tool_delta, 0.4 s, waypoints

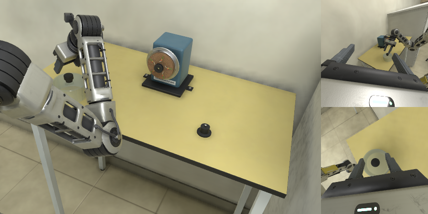R -261 475 794, -45 80 40, 66 0 75, 60. L -645 216 756, 95 7 32, 26 43 -86, 110. Camera 1436, 4 61 79, 100 -7 0

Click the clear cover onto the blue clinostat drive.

R476497530 L500500500500500500500
